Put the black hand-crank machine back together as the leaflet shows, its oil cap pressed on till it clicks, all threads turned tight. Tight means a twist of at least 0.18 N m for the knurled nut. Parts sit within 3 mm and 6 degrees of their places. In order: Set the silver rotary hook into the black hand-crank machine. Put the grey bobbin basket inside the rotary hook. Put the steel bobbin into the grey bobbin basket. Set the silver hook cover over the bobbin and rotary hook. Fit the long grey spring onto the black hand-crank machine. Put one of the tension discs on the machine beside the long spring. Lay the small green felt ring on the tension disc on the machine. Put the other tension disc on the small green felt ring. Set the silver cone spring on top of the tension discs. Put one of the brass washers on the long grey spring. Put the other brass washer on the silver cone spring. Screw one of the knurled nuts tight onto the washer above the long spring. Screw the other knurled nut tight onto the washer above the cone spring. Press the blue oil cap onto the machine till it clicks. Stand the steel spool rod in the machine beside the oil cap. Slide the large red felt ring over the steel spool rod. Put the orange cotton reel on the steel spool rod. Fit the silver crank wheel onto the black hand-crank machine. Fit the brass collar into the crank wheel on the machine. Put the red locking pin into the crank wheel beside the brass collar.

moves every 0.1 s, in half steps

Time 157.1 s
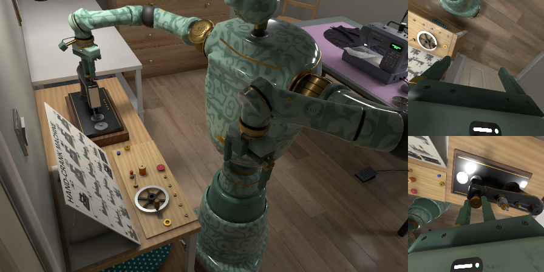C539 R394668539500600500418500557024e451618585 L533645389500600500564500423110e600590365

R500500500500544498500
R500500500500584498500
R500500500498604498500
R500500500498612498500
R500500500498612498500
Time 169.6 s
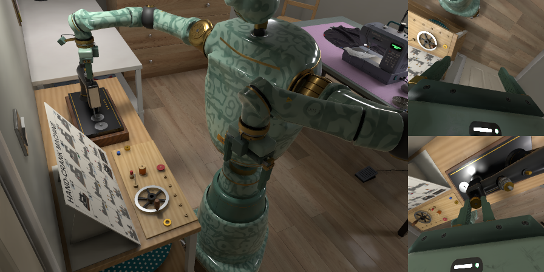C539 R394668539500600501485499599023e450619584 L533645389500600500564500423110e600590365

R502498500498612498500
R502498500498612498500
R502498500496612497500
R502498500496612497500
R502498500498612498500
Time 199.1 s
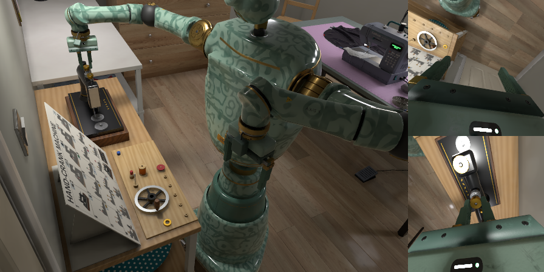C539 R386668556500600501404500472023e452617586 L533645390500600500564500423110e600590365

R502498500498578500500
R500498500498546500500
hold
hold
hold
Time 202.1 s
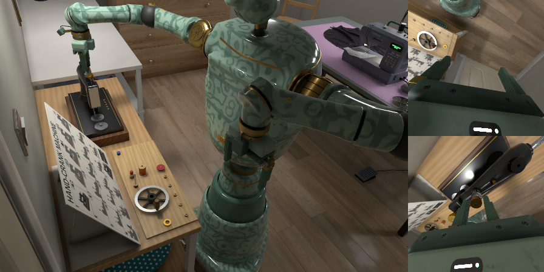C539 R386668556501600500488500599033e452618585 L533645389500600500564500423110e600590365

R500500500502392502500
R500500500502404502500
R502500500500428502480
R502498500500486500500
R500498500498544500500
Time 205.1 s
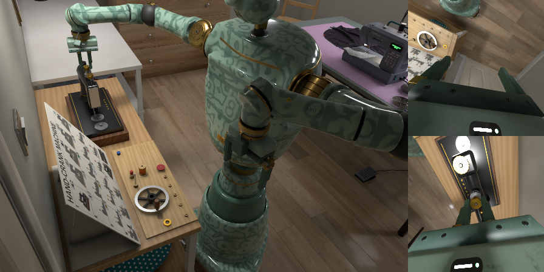C539 R386669556500600501404500472023e452617586 L533645389500600500564500423110e600590365

R500498500498578500500
R500498500498544500500
R500498500498516500500
hold
hold
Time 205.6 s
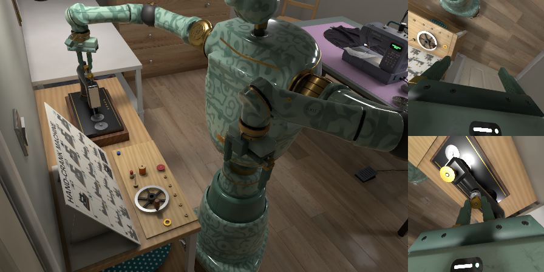C539 R386669556500600501400500500023e452617586 L533645389500600500564500423110e600590365

R500498500500470500510
R500498500500436500500
R502500500500410502500
R502500500502396502500
R502498500502390502500
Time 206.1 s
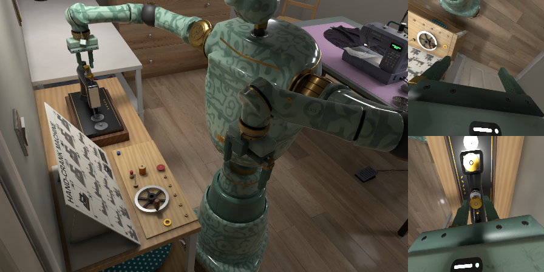C539 R386668556500600500424500435033e452617586 L533645390500600500564500423110e600590365

R500500500502388502500
R500500500502388502500
R500498500502388502500
R502498500502388502500
R502500500502388500500
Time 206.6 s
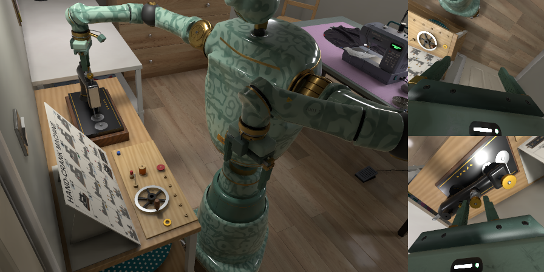C539 R386668556499600500517500401033e452617586 L533645389500600500564500423110e600590365

R500500500502390500500
R500500500502390502500
R502500502502388502500
R502498500502388502500
R500498500500388502500
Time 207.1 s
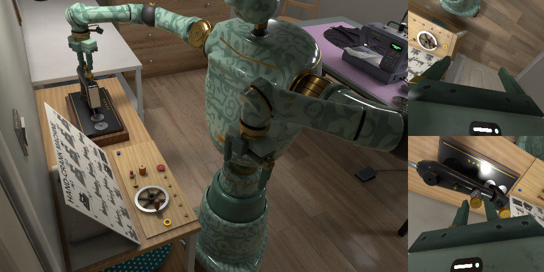C539 R386668556500600500593500464033e452617586 L533645390500600500564500423110e600590365

R500500500500388502500
R502500500502388502500
R502498500502388502500
R500498500502390502500
R500500500502390502500
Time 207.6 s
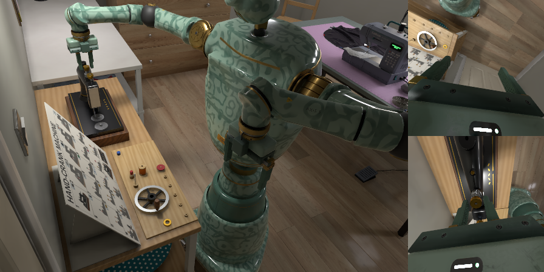C539 R386669556500600500579500561033e452618586 L533645389500600500564500423110e600590365

R500500500502388502500
R502498500502388502500
R502498500502388502500
R500498502500390502500e500494502
R500500502500388502500
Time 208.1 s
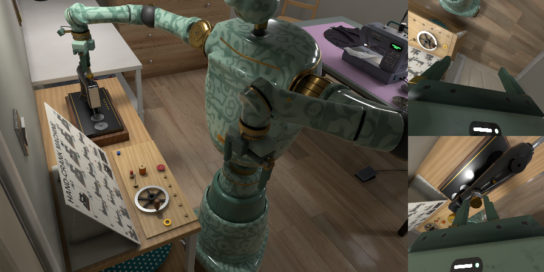C539 R386668556501600500489500599033e452618586 L533645389500600500564500423110e600590365

R500498500502390502500
R502500500502402502500
R500500500500428502480
R500498500500486500500
R502500500500544500500
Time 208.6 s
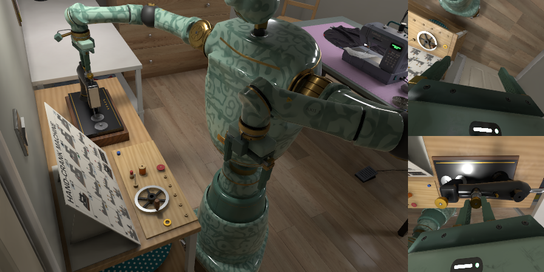C539 R386669556500600500440500580023e452618586 L533645390500600500564500423110e600590365

R502500500498586498500
R502500500498604498500
R500500500498612498500
R500500500498612498500
R500500500498612498500
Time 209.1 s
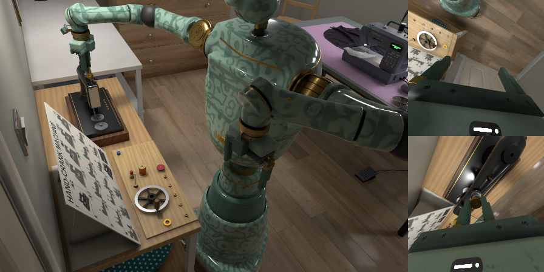C539 R386669556500600501532499595023e452618586 L533645389500600500564500423110e600590365

R500500500496612497500
R502500500496612497500
R500500500498612498500
R500500500498612498500
R500500500498612498500
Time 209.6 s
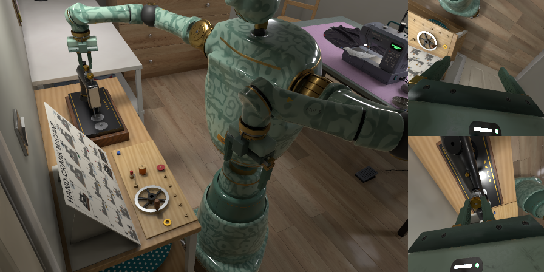C539 R386669556500600500598500521023e452617586 L533645389500600500564500423110e600590365

R500500500498612498500
R500498500498610498500
R500498500498610498500
R500500500498612498500
R500500500498614498500
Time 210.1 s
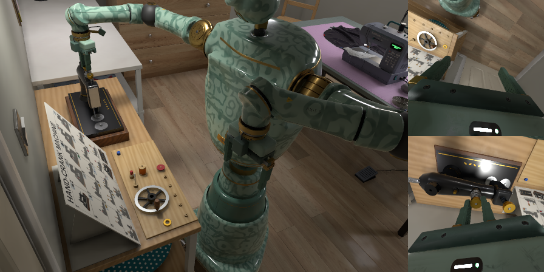C539 R386669556499600501568501427023e452617586 L533645389500600500564500423110e600590365

R500500500496612497500
R500500500496612497500
R500498500496612497500
R500498500496612497500
R500498500496612497500
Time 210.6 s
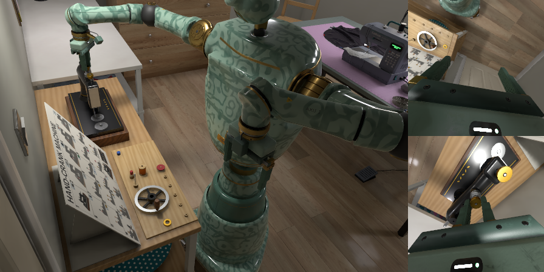C539 R386669556500600501472501404023e452617586 L533645389500600500564500423110e600590365

R500498500498612500500
R500498500498610500500
R500498500498612500500
R500498500498610498500
R500498500498596498500
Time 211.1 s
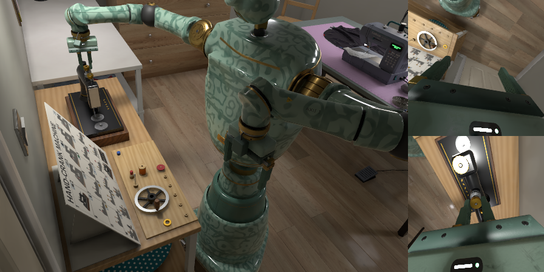C539 R386669556500600501404500472023e452617586 L533645389500600500564500423110e600590365

R500498500498578500500
R500498500498544500500
R500498500498516500500
hold
hold
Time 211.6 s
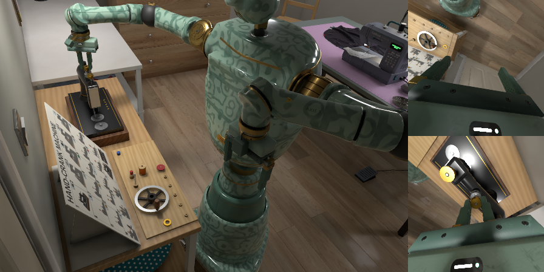C539 R386669556500600500400500500023e452617586 L533645389500600500564500423110e600590365

R500498500500472502510
R500498500500442502500
R502500500502418502500
R502500500502406502500
R500500500502400500500
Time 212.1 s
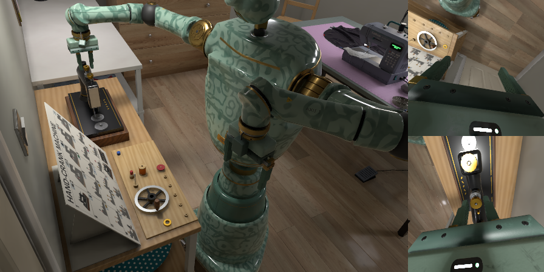C539 R386669556499600500415500448033e452617586 L533645389500600500564500423110e600590365

R500500500502398500500
R500500500500396502500
R502498500500398502500
R502498500502398502500
R500500500502398502500
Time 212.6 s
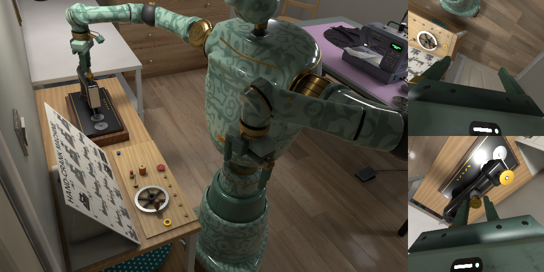C539 R386669556499600500502500400033e452617586 L533645390500600500564500423110e600590365

R500500500502398502500
R502500500502398502500
R502498500502398502500
R500498500502398500500
R500500500502398500500
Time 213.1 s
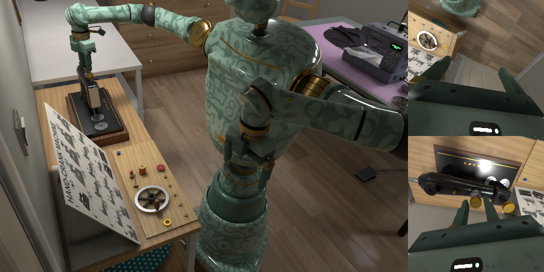C539 R386669556500600500576500435033e452617586 L533645390500600500564500423110e600590365

R500500500502400502500
R502500502500412502500
R502498500500434502480
R500498500500482500500
R500498500500532500500
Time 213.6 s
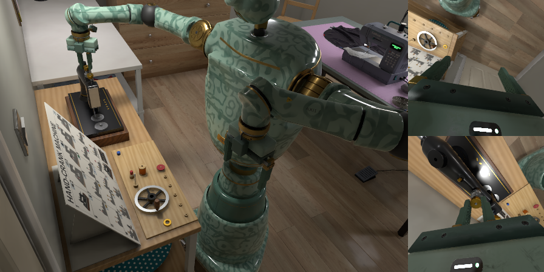C539 R386669556500600500599500489023e452617586 L533645390500600500564500423110e600590365

R500498500500566500500
R500498500500582498500
R500498500498588498500
R500498500498588498500
R500498500498588498500
